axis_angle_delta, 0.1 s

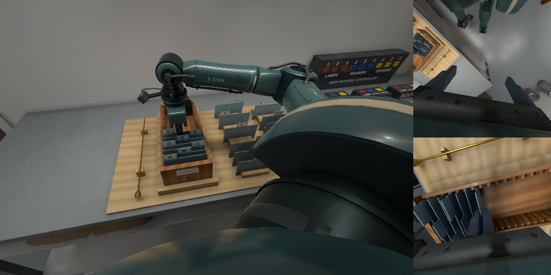R 432 -298 112, -1 0 -100, 82 -57 -1, 6. L 311 167 513, 0 0 -100, 0 100 0, 110. Base. Head -46 44. Camera 86 -59 498, 49 -52 -70, -72 -69 0

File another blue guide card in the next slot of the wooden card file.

right position: -0.2 -0.4 3.2; rotation: 0.46 -0.88 0.12 0.1; gripper: 0.8
left position: 0.0 0.0 0.0
base: 0.0 0.0 0.0
